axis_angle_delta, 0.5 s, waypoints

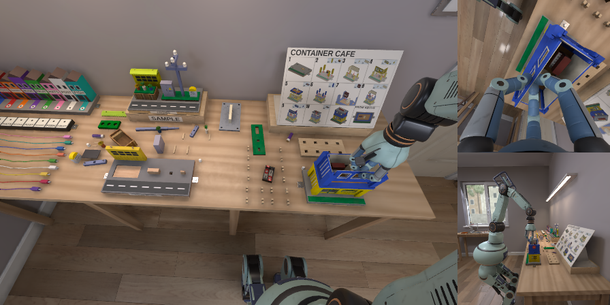R 318 -157 947, -5 -3 -100, 100 -1 -5, 0, tips 0 -11 147, 6 3 146, -6 3 146. Base. Camera 45 213 1448, 54 2 -84, 4 -100 0

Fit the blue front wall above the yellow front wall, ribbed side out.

position: 0.0 0.0 -2.2; rotation: 1.00 -0.02 -0.01 0.4; gripper: 0.8; thumb: 0.1 2.0 -1.1; index: -1.5 -1.4 -1.2; middle: 1.4 -1.5 -1.2
base: 0.0 0.0 0.0
